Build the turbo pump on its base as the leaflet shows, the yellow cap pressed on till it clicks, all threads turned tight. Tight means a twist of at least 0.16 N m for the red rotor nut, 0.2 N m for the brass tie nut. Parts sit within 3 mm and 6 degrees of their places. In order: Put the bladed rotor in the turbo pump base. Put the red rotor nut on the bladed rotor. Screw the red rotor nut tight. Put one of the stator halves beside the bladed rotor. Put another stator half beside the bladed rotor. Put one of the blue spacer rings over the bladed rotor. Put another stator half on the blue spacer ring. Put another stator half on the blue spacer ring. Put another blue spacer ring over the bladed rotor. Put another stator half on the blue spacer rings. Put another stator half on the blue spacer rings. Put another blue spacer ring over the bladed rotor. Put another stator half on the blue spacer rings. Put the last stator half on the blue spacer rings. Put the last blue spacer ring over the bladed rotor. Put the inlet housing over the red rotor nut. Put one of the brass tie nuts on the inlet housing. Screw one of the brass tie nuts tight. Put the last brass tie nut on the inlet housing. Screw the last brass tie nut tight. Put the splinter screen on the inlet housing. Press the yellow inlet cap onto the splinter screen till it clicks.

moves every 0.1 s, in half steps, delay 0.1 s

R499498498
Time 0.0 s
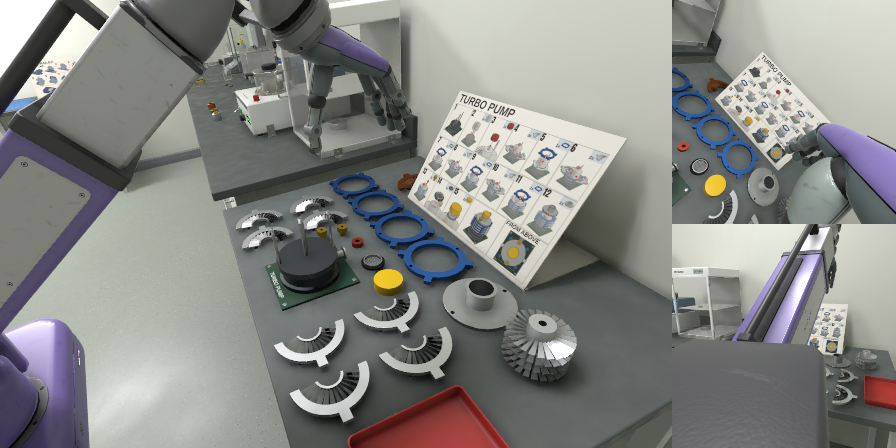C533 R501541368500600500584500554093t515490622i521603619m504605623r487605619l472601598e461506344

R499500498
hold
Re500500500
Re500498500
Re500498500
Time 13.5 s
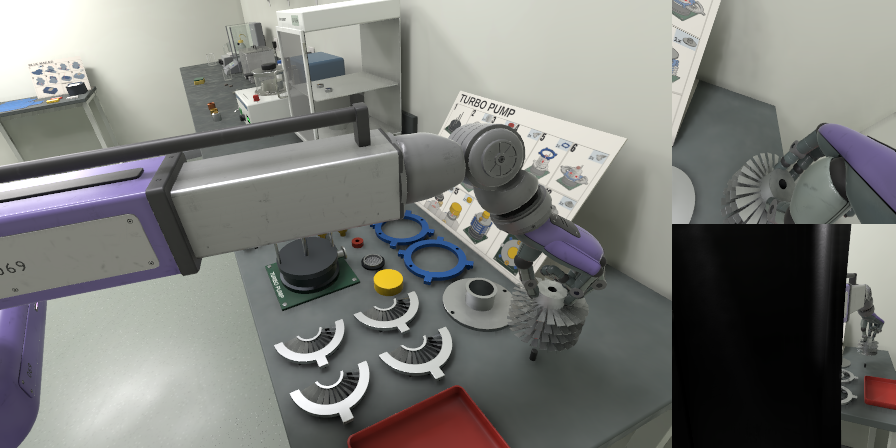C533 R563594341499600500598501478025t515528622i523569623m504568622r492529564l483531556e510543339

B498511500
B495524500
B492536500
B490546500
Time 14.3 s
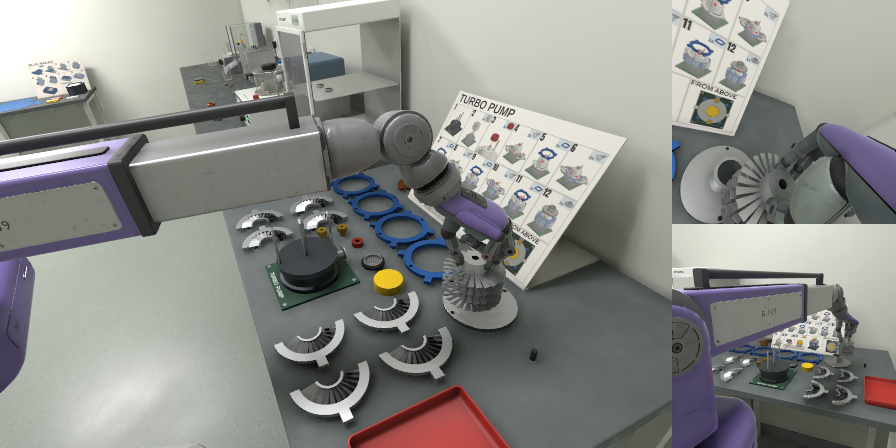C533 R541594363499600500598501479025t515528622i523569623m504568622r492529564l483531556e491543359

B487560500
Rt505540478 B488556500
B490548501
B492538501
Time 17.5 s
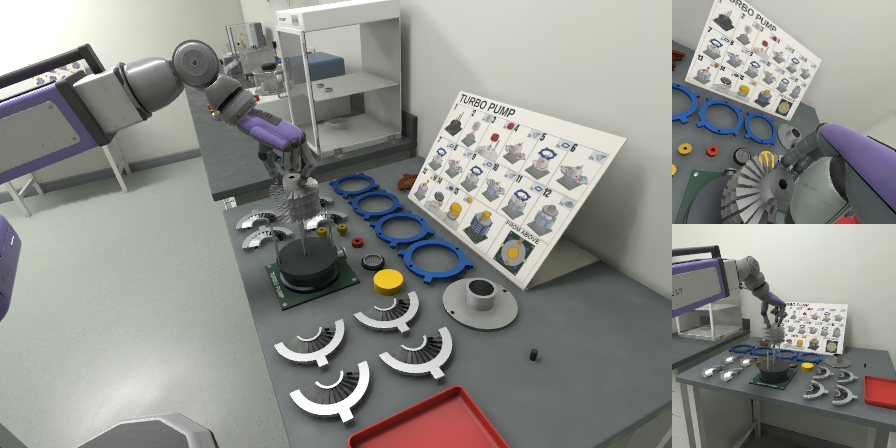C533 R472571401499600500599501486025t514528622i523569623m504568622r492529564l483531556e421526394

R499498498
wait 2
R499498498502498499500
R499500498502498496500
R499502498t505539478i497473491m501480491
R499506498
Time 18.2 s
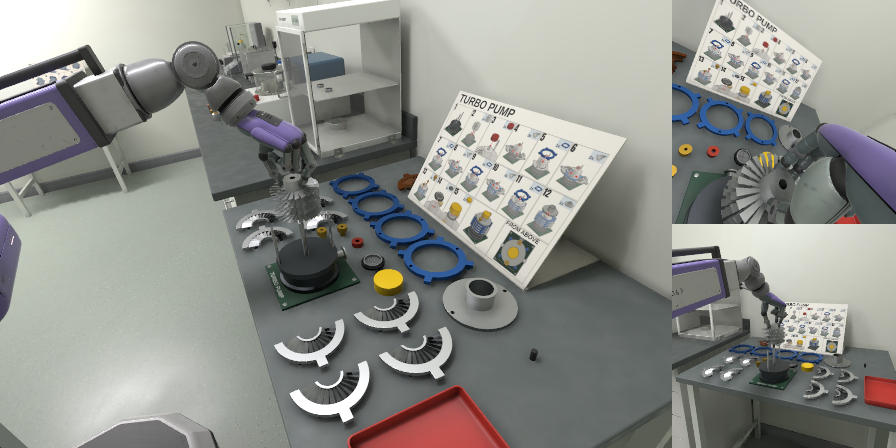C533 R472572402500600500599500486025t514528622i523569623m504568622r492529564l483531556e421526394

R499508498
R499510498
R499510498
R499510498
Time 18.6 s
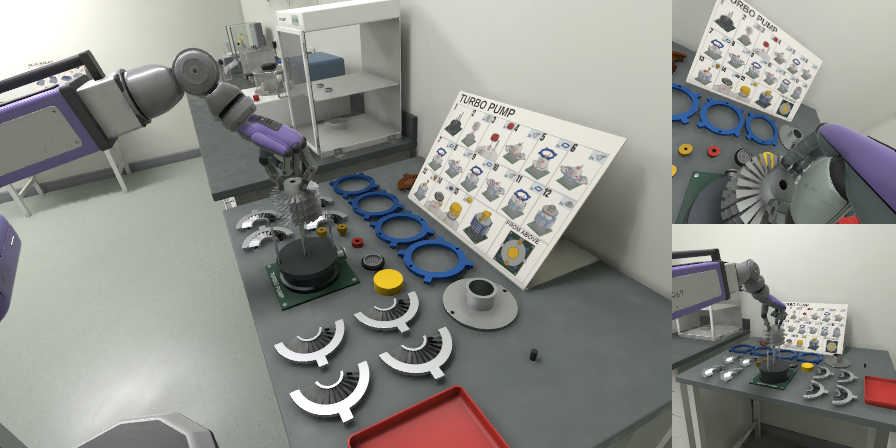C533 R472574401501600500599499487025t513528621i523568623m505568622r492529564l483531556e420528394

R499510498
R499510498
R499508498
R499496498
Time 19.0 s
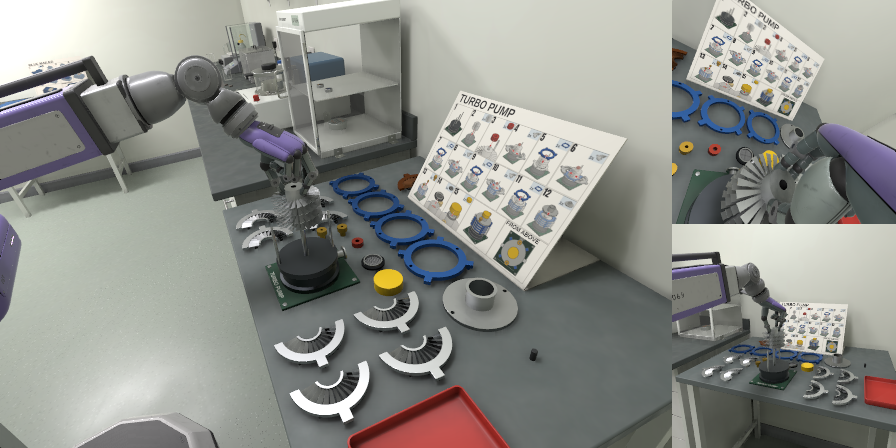C533 R472576401501600500599499487025t513528621i523568623m505568622r492529564l483531556e420530393

R500496500
hold
hold
hold
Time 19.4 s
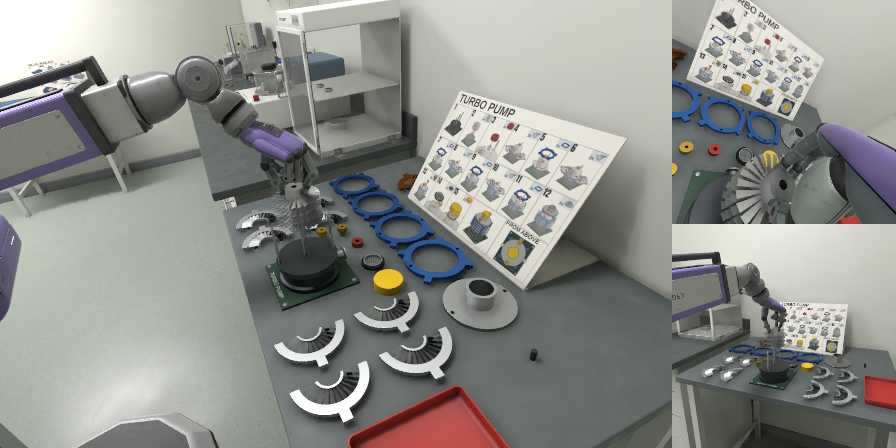C533 R472576402501600500599500486025t513528621i523568623m505568622r492529564l483531556e420530394

hold
R500498500
R500500500
Rt507540479
R497498500
R496496498
R495496496
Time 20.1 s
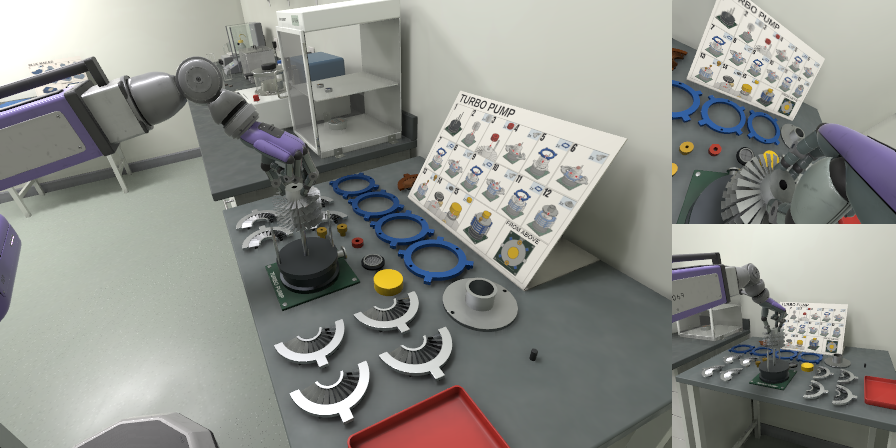C533 R472577402501600500599500486025t513528621i523568623m505568622r492529564l483531556e420530394

R499496496
R502498496
R502498499
R501498502
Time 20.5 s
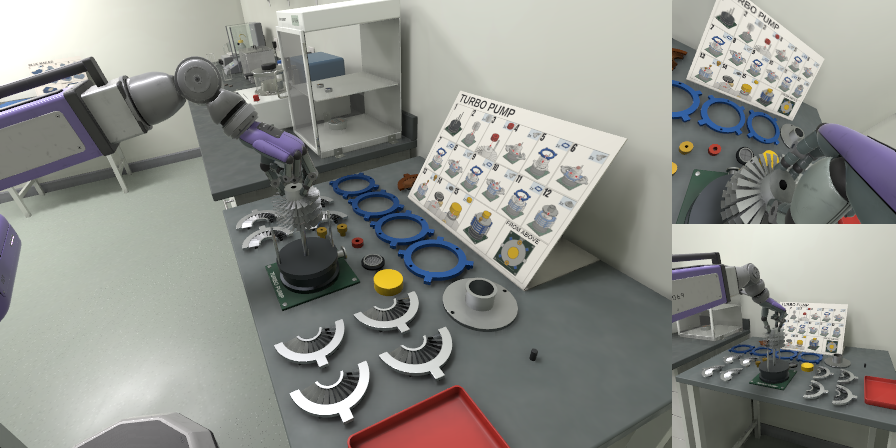C533 R472577401501600500599499487025t513528621i523568623m505568622r492529564l483531556e420530393

R498496501
hold
R496496498
hold
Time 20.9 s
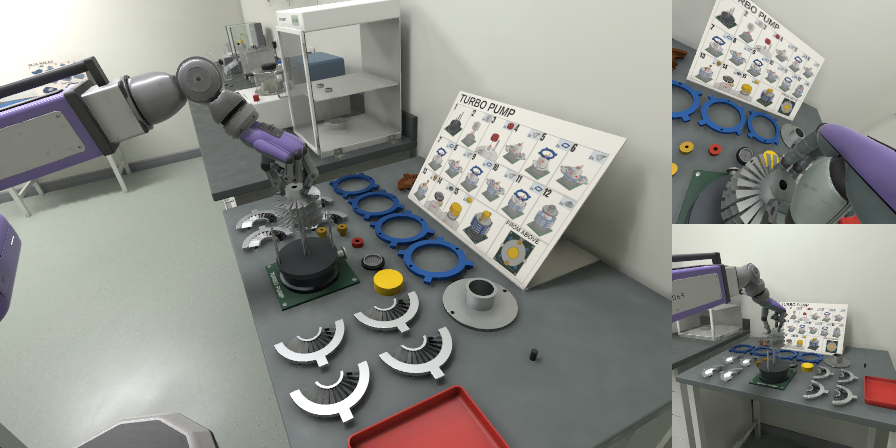C533 R472576402501600500599500486025t513528621i523568623m505568622r492529564l483531556e420530394

Rt508540478
hold
hold
R499500498
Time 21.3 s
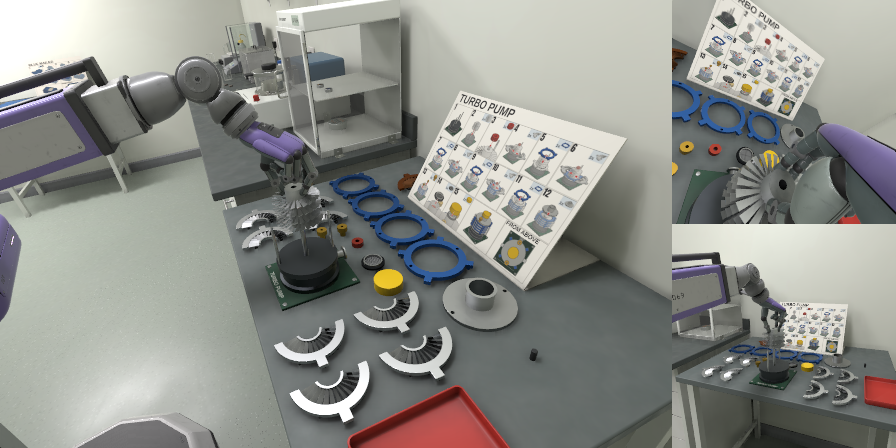C533 R472576402501600500599499486025t514528621i523568623m505568622r492529564l483531556e420530394

R499502498
R499502498
hold
hold
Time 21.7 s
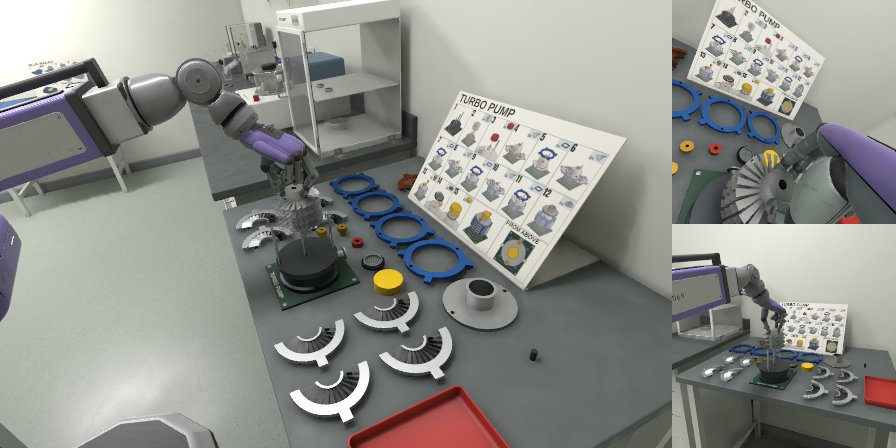C533 R472577402501600500599499487025t514528621i523568623m505568622r492529564l483531556e420531394

hold
R499518498
R499538498
R499552498
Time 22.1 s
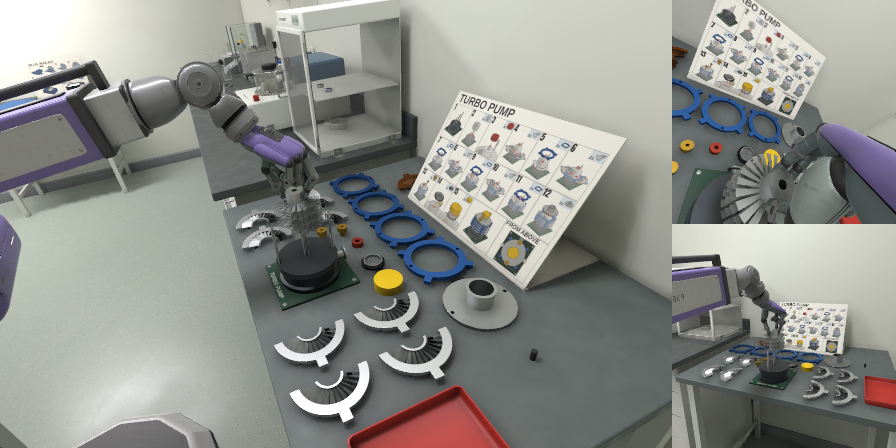C533 R472580402501600500599499486025t514528621i523569623m505568622r492529564l483531556e420531394

R499552498
R499552498
R499548498
R499540498
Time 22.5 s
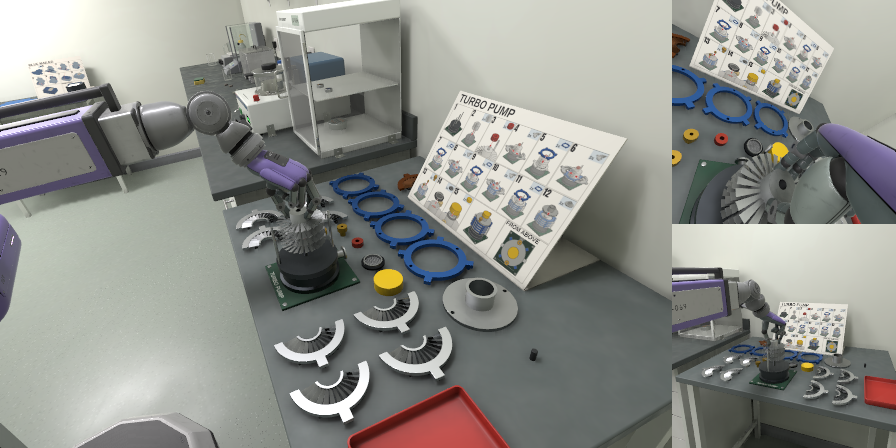C533 R472590402501600500599500487025t514528621i523568623m505568622r492529564l483531556e420540393

R499532498
R499516498
hold
hold
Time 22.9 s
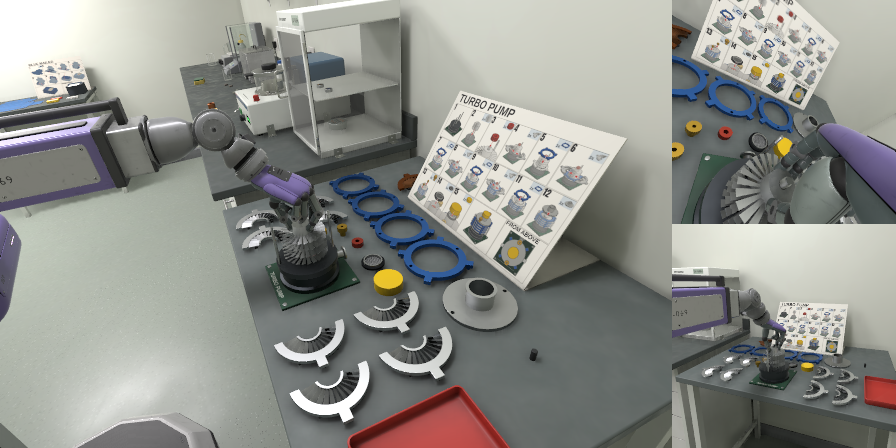C533 R472596401501600500599499487025t514528621i523569623m505568622r492529564l483531556e420546393

hold
R498500501t503522492i499486496m500490496r500500499
Rt500501500i500501500m500501500r500500499l499500500
Rt500499500r499500500l500500499
R499500498r499500500l501500500
Rt500499500i499500500m500500499r501500500l501500500
Rm500501500r501500500
Rt500495500i500504500m500505500l500500501
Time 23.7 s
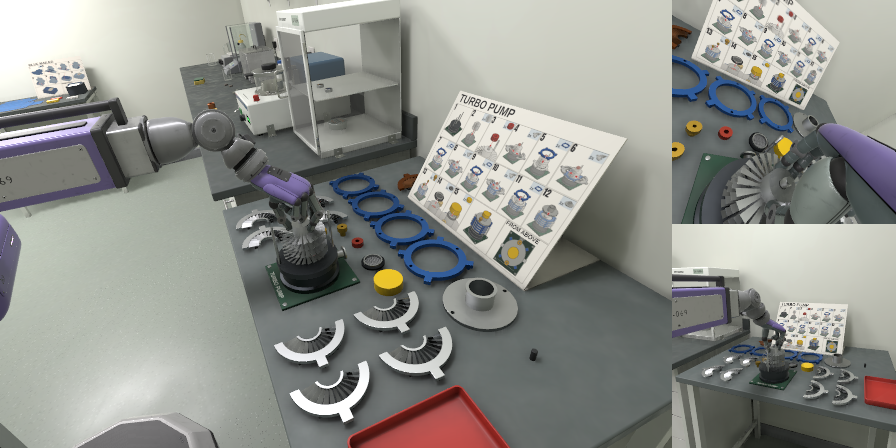C533 R472596402501600500599499486030t514525622i523571623m505570622r492529564l483531556e420546393

Rt501491500i501509500m501509501r499501507l500500506
Rt501493500r499501506l500500510
Rt501497500i501503500m501503500l500500506
R500488500i500498500m500499500r500500505l500501507
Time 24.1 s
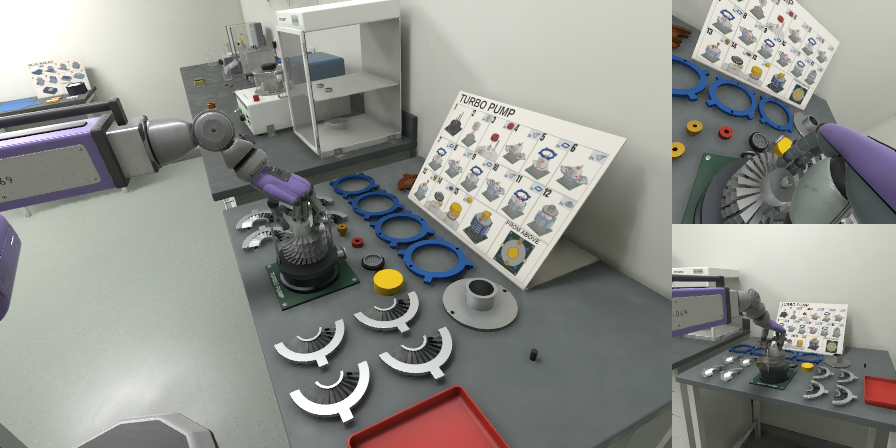C533 R472596402501600500599499487046t514518622i523579623m506579623r492530571l483531562e420546393

R500462500i500497500m500497500r500500505l500501506
R499434498t500501500l500501506
R499416498r500501502
R509416506t500502500i500497500m500498500r499501502l500501503
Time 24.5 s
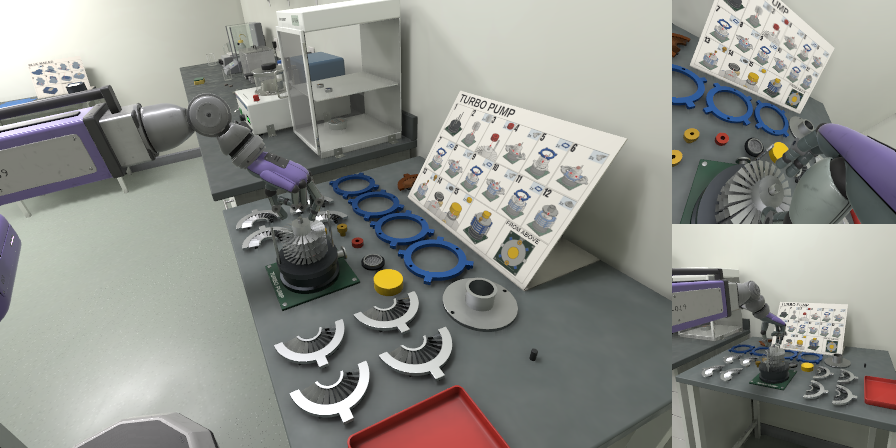C533 R472590402501600500599499486043t515518622i524577623m506576623r492530576l482532568e420541394

R528434522500496500500i500498500
R545472537500492500500t501515497i499492499m500492498r500500498l500500499
R557524546500492500500t500501500i500499500m500499500r500500499l500500501
R562564550501492502500
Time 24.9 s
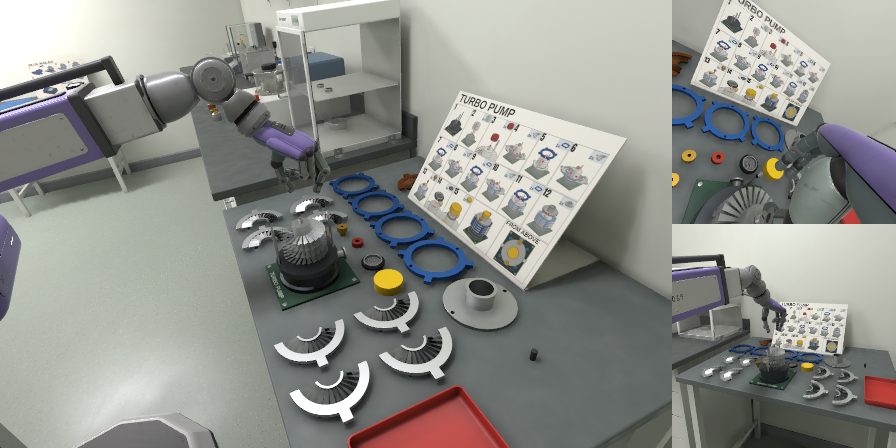C533 R478578407501600500599499490030t515526621i523571623m506571622r491531578l482532569e425531397

R560582551500490500500t500494501r500500501
R560588551500490500500
R555590547502490499500
R551594542502490499500
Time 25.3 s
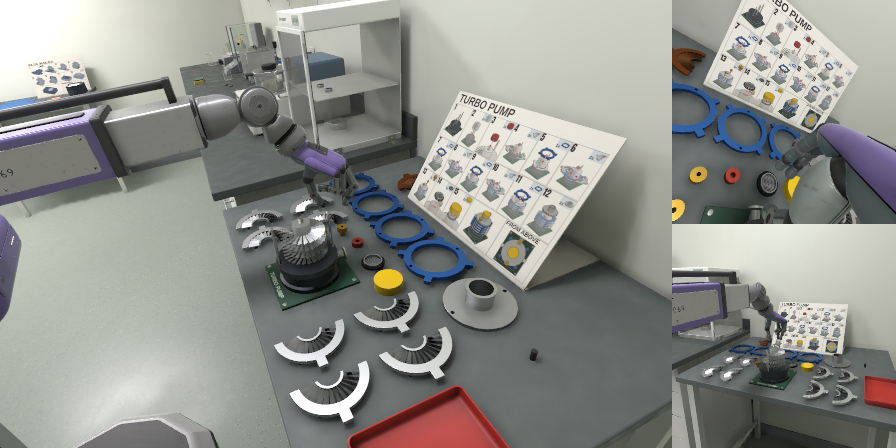C533 R490594417499600500600501496037t515521622i523573623m506573623r491531579l482532570e437542404

R545600537502490499500
R535598529500490500500
R521584517
R509562506500496497500
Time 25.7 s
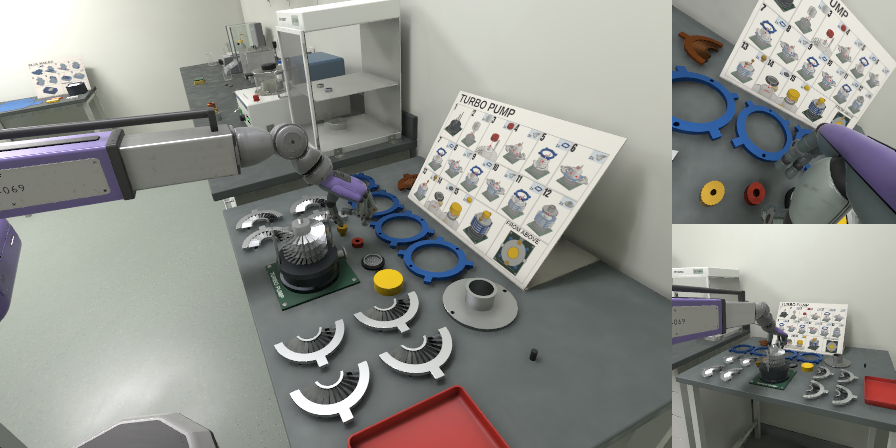C533 R499613424499600500600501503037t515521622i523573623m506574623r491531579l482532570e447558410

R500532500
R498510497502498499500
R499498498
hold
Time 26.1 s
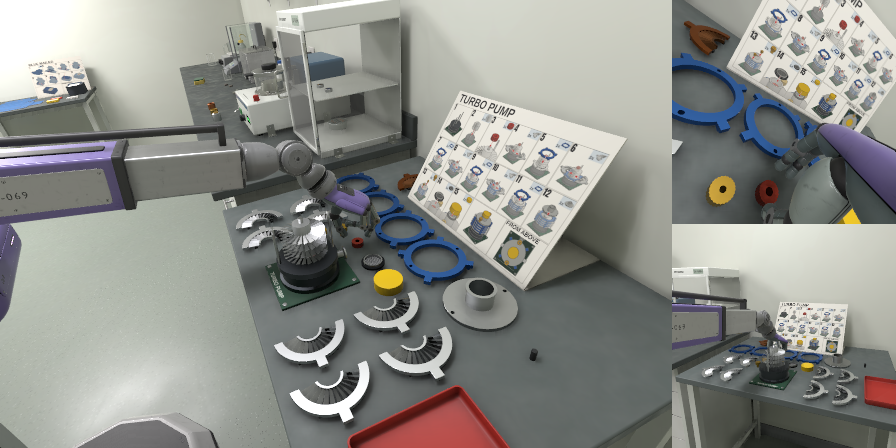C533 R499619424500600500600500504037t515521622i523573623m506574623r491531579l482532570e448565410

hold
hold
R499512498
R498526497t500501500i500498500m500498500
R498534497t500503500r500500499
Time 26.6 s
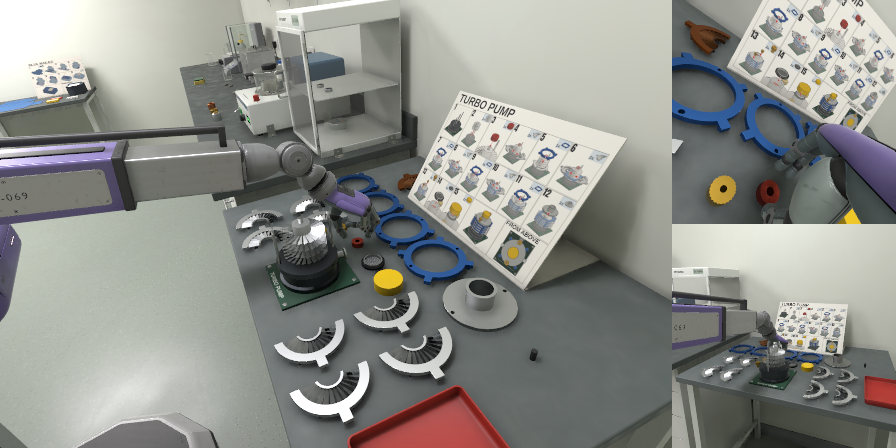C533 R499620425500600501600500504037t515521622i523573623m506574623r491531579l482532570e449566410

R499532498t501516497i499492499m500492498r500499497l501500498
R499518498t500502500i500499500m500499500r500500499l500501500
R499506498t500507498i500495499m500495499r500500498l501500500
Rt499494502i501502501m500503501r500501501l500500502
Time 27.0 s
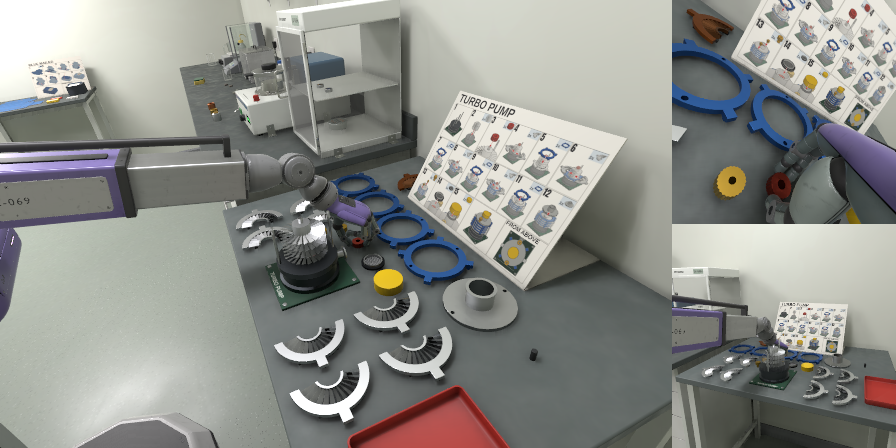C533 R499626424500600501600500504025t515529621i523569623m506569622r491531578l482532569e449571410

Ri501502500m500498500l500500501
Rt500496501m500497500
Ri500501500m500496500
Rm500496500
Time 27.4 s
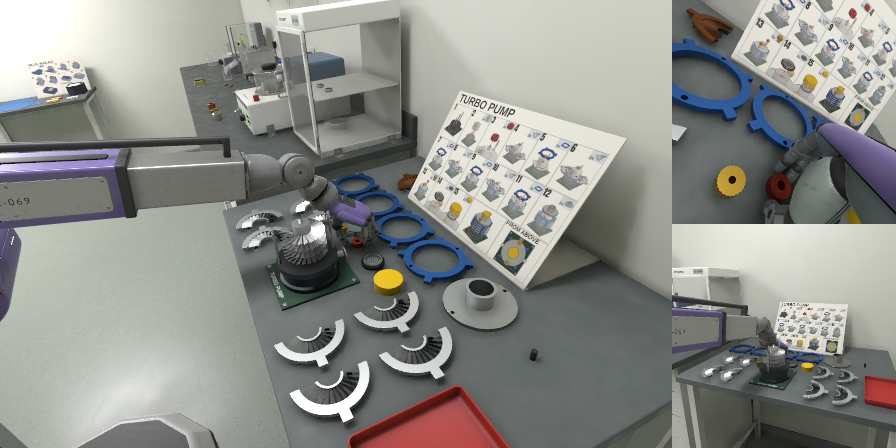C533 R499626424500600501600500504029t515525622i524571623m506567622r491532578l482532570e449571410

Ri500501500m500496500
Rt501517495i499492498m500494497r500499498l501500499
Rt500501500i500497500m501500500r500500499l501500500
Rt500498501i500497501
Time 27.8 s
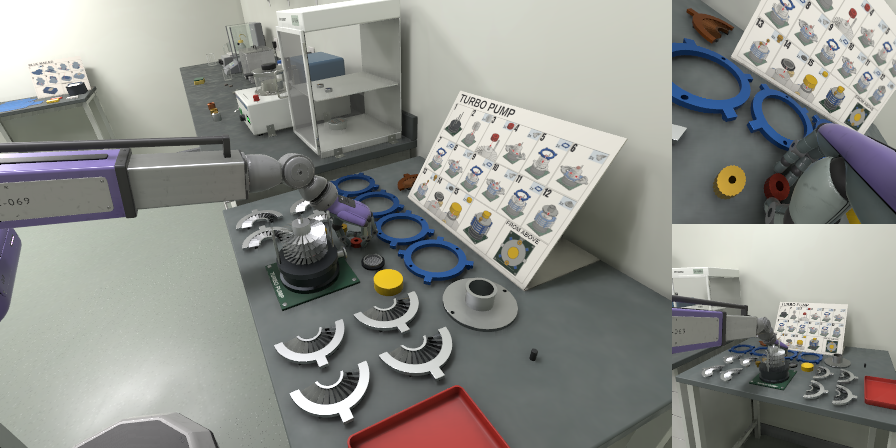C533 R499626424500600501600500504022t516529621i524567622m506564622r491531578l482532570e449571410

Rt500507499i500499500m500495499r500500499
Rt503526490i498490497m499487495r500499496l501500497
Rt505537481i498484494m499482491l501499496
Rt504534483i498483495m499482491r500499496l502499496
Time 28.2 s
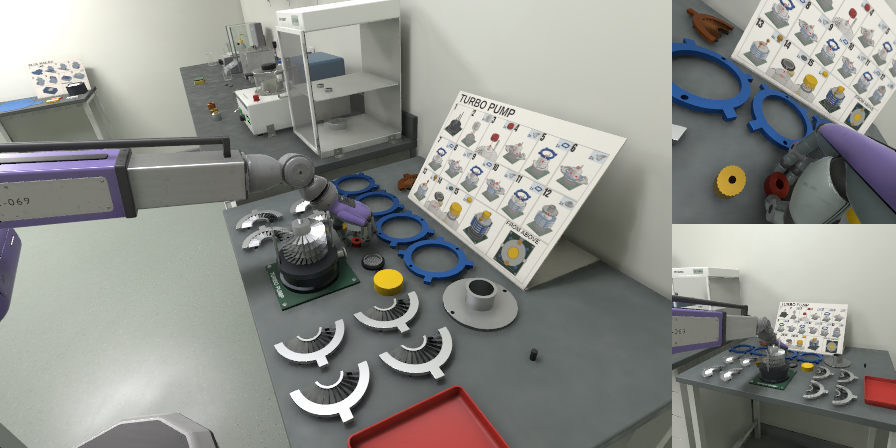C533 R499626424500600501600500504020t516531621i523567623m506564622r492531576l482532568e449571410

Rt503534483i498480494m498479490r500499496l502500496
Rr500499496l502500496
Rr500499496l501499496
Rt503530484i495478493m505488494r500499496l500499496
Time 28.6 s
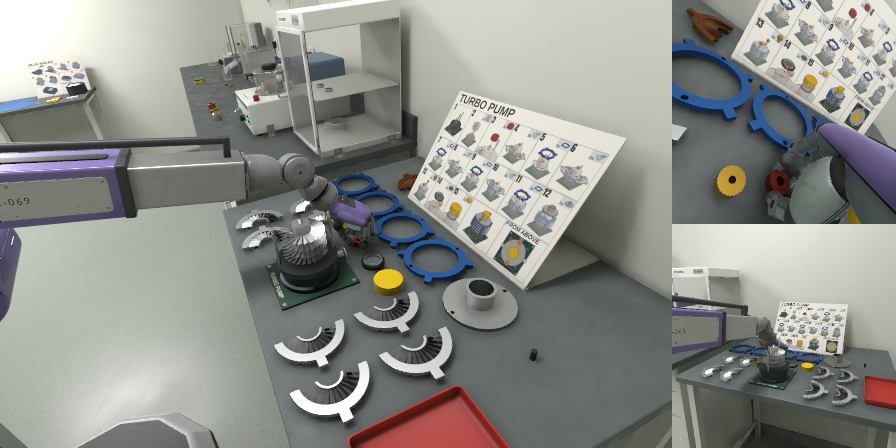C533 R499626424500600501600500504011t516536620i526569623m501555619r492530572l484531563e449571410

Rt501523489i494480495m504497499r500499496
R499494498t499518492i495481496m503500501r500499496l500500498
R499472498t498513494i495481496m501506503r500499496l501501498
R499444498t501508497i497483497m501511505r500500496
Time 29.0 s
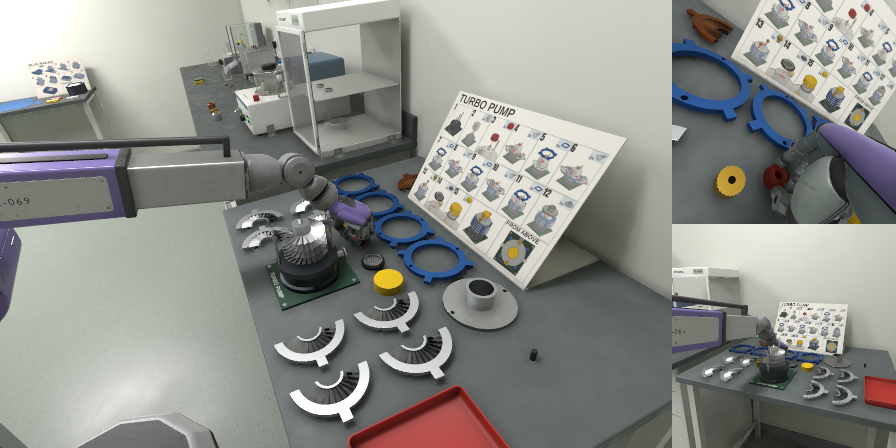C533 R499625424500600501600500504006t515540619i525574623m505549617r492529568l483530559e449571410

R500424500t501505498i497484497m501513505r500500496l500501498
R499420498t501502500i497485498m501513506
R500418500i497484497m500501501r500500497
R499418498t503504500
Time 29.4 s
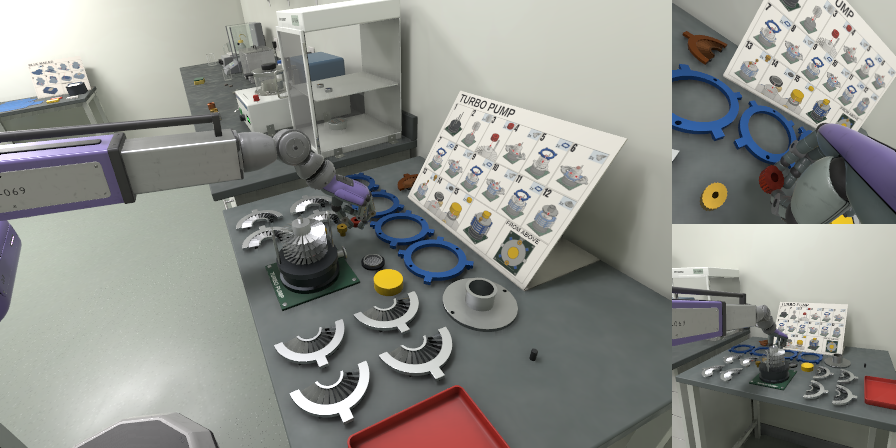C533 R499612424500600500600500504014t513536620i524569623m506561622r492528565l483531556e448560410

R497418500t503503500i499491499m500496499
R494416495498498501500t503504499i499493499l501500502
R482418485497494500500i500495499m500502501r499501500l501500503
R467422470500488500500t502504499i500496499r499501501l501500504
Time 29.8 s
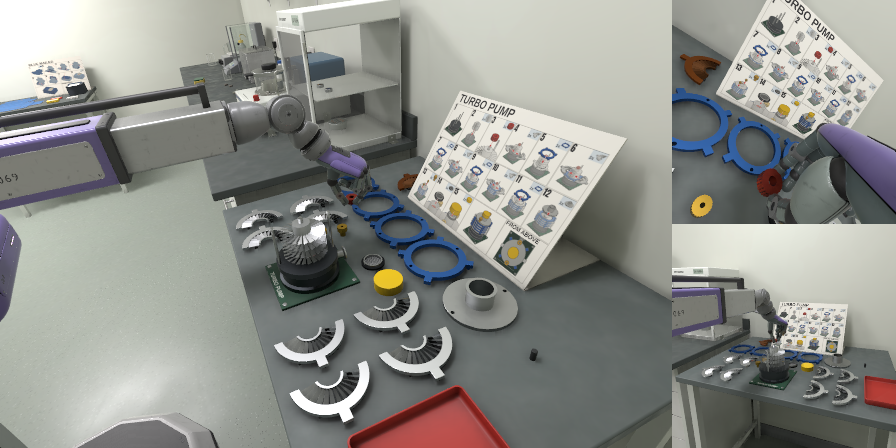C533 R499595424500600500600500505014t514532622i523566623m506556621r492528564l483531556e448547410

R443446450502480499500t501503499i500497499m500502501r499501503l500500505
R424468434500474500500i499496499r500500503l500500505
R412490423500468500500t501504499i499495499r500500502
R412502423501468502500t501507498i499493499m500498499r500500499l501500502
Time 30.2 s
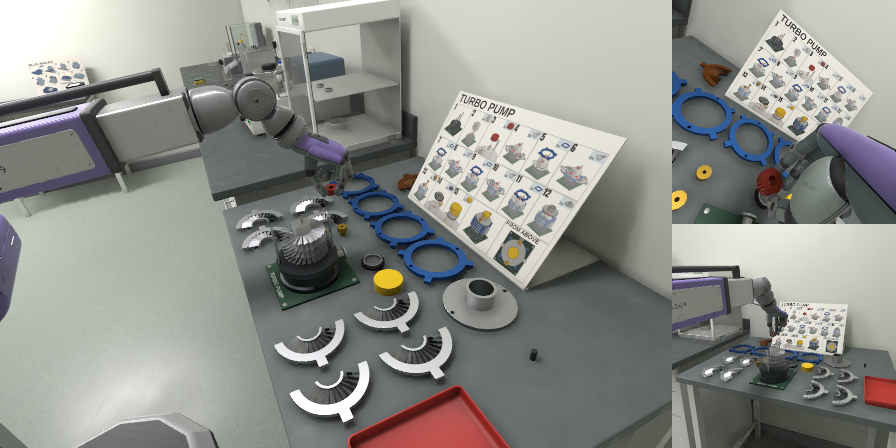C533 R487586414501600500598500519015t514532622i524567623m506558622r492529569l483531561e438538399

R420508431501472502500t502510497i499491499m500497499r500500497l501500499
R439506448501478502500t502511496i499491498m500496498r500500496l501500497
R464504469t502509497i499493498m500498499r500500496
R486502488500494503500t502505499i499494499m500501501r500500496l501500498
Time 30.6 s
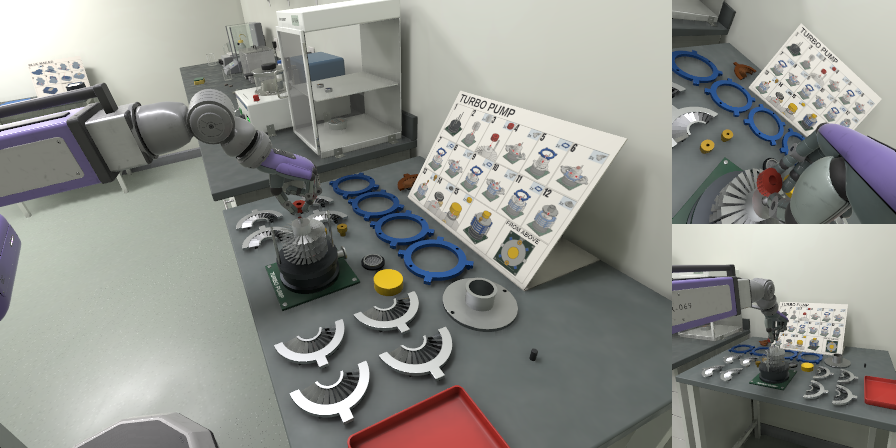C533 R473587402500600501593499536012t514533621i524567623m506554620r492529567l483531559e424539384

Rt502502500i499496499m500503502r500500498l501500501
Ri499495499r499500501l500500503
Ri499496499r499500502l500500504
R502498496t502503499m500501500r499501503l500500504
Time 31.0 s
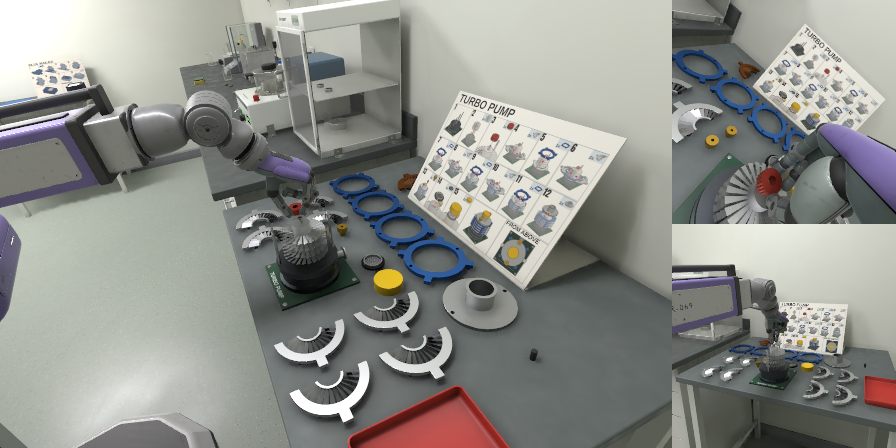C533 R472587401499600500593501538015t515532622i524567623m506557622r492529567l483531559e424539382

R504500492499500498500t501502499i500497500m500501500r500501502l501500504
R506500488496500498500m500502500r500501503l501501504
R505502487495502496500t501503499i500496499m500501500l501501504
R505500489
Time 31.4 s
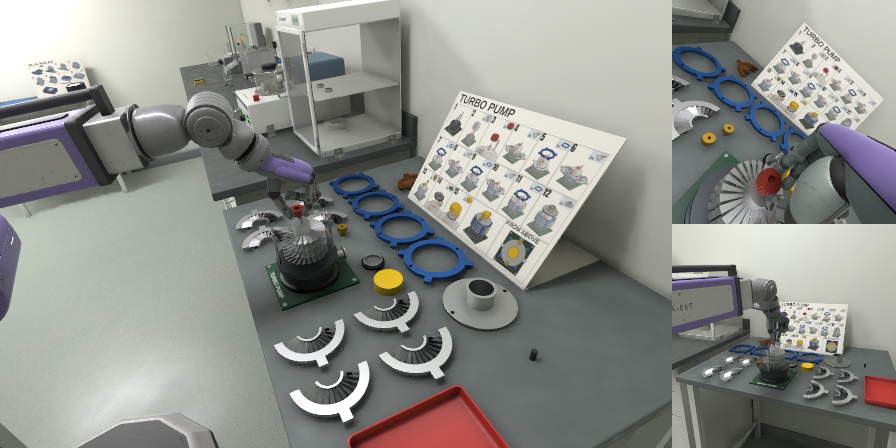C533 R473588400500600499593500538016t515531622i524567623m506558622r492530571l483531563e424539382

R501500494499500498500t501504499i499496499m500499500r500500499l500500501
Rr500499498
Rt501506498i499494499m500498499r500499496l501500499
Rr500499496l501500498
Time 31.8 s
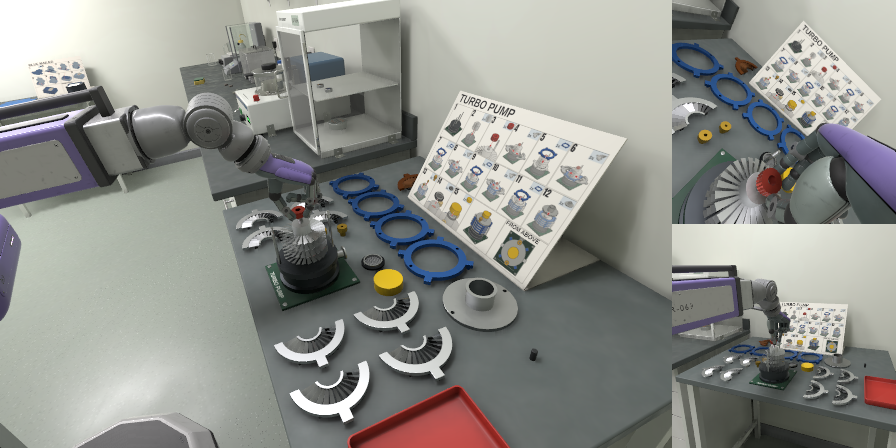C533 R474588399501600498593500537016t515532622i524567623m506558622r492530572l482531564e424539381

Rr500499496l501500498
R499500498t501505499r500500496l501500498
R500502497
R500506497
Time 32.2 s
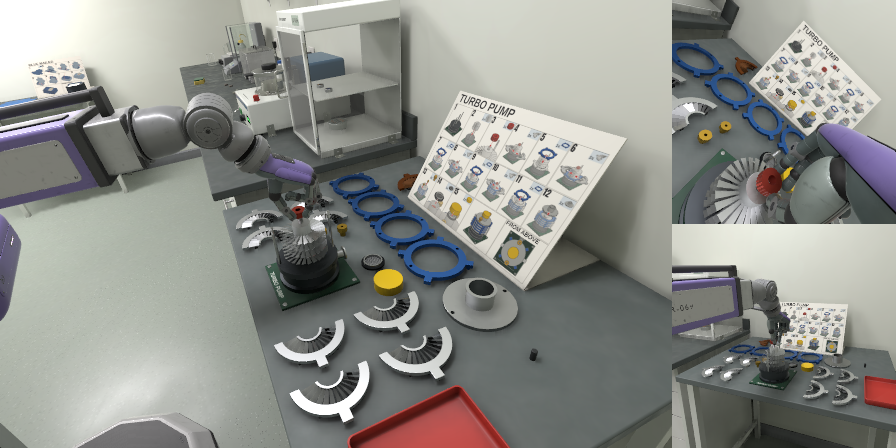C533 R474588399501600498593500537014t515532622i524566623m506556621r492529568l483531561e424539381

R500510500r500500497l501500500
R500510500
R500508500i499495499m500500501r499500499
R499504498t502504499m500501501l500500502
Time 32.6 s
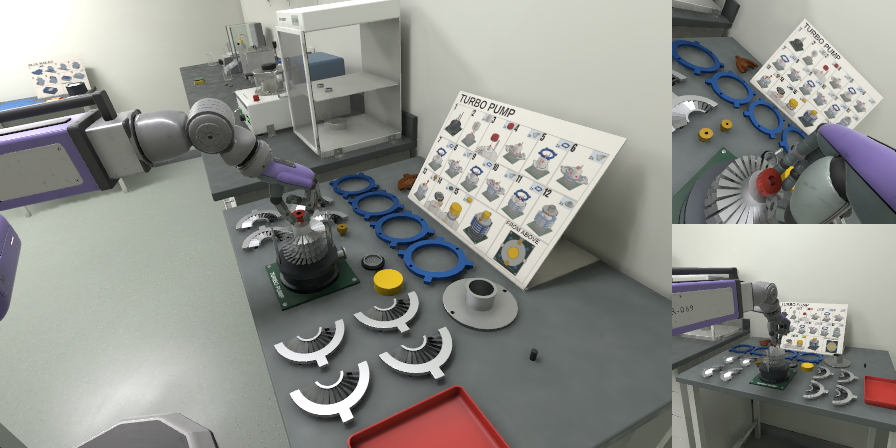C533 R474590399501600498593500537014t515532622i524566623m506556621r492529567l483531560e424541381

Rr499500500
Ri500496499r500500501l501500503
hold
Rt501503500i500497500l501500502
Rt500501500i499499500l500501500
Rt500499500i499500500l500500499
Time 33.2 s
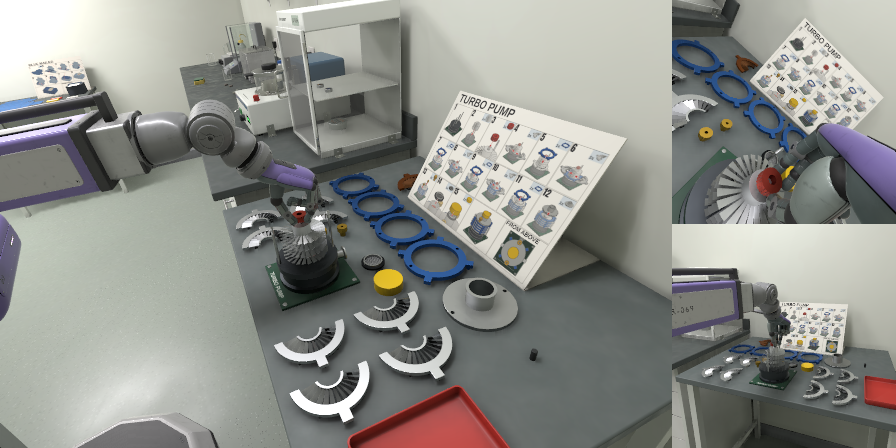C533 R474590399501600498593500537015t515532622i524567623m506557622r492529569l483531562e424541381

Rm500501500l500500499
Rt500499500i500501500m500502500
Rt500499500
Rt500497500i500503500m500503500
Rt500494500i500506500m500508501r500500502l500500502
Rt501493500i500506500m500512501r500501503l500501506
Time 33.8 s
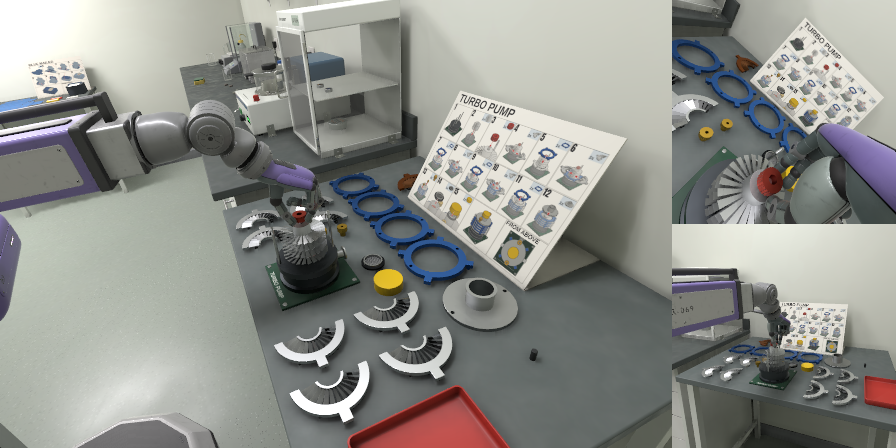C533 R474590399501600498593500537021t514529622i523570623m506560622r492529569l482531561e424541381

Rl500501506
Ri501500500m500506500r499501503l500501506
Rt500499500i500498500r499501503
Rr499501503l500501504
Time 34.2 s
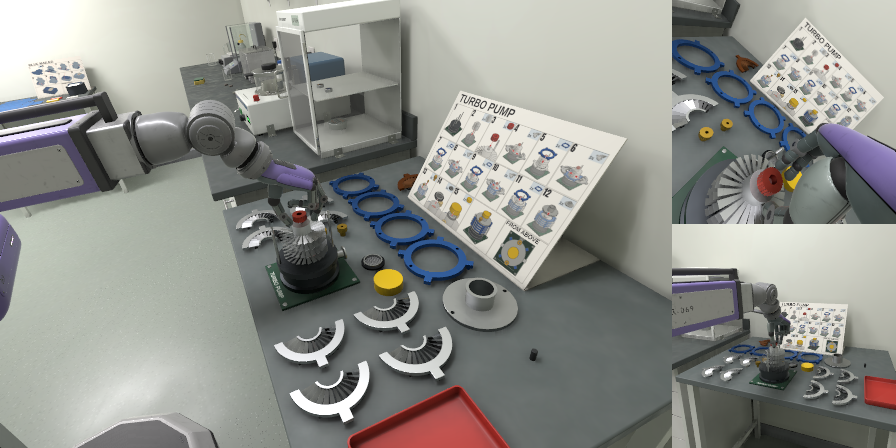C533 R474590399501600498593500537034t515523622i524574623m506572623r492531574l482531567e424541381

R498500504r500501503
R494500509501500502500t500501500i500498500m500499500
R494500512504500502500r500500501
R494500512
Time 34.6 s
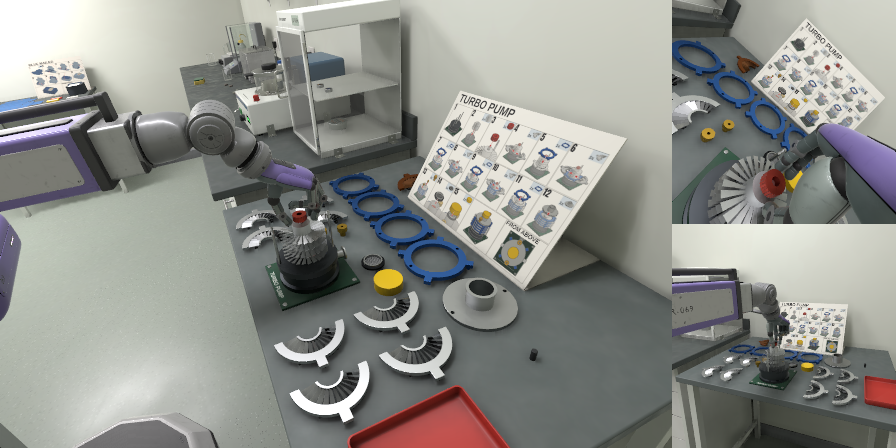C533 R473591399501600498593500537034t515523622i523572623m506572623r491532577l481532570e424541382

R496500508503500500500t500501500m500499500
hold
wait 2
Rt500503500i500495500m500497500
R499498498501506502500t500505500i500493500m500495500
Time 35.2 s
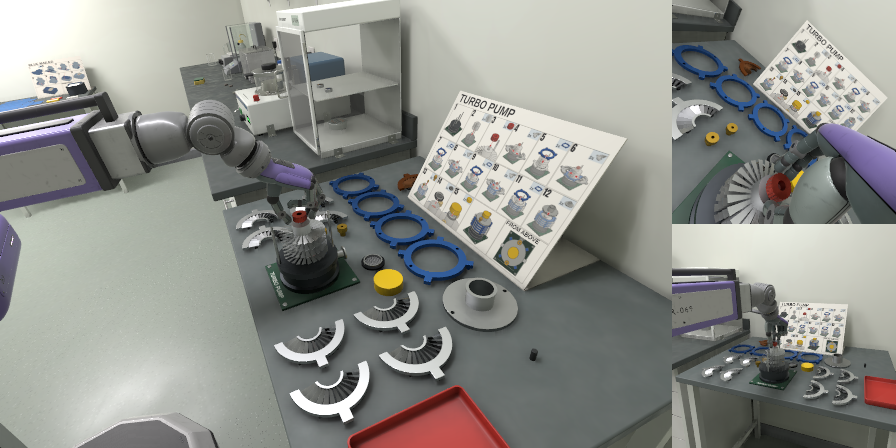C533 R473591401500600500593500537031t515524622i523571623m506570623r491532578l481532570e424541383

R499498498501540502500m500495500
R499500498500578500500t500501500m500499500
R497500500499600498500t501512496i499492498m500495498r500499498l501500499
R497498500499606498500t503524490i498485496m499488495r500499496l502499496
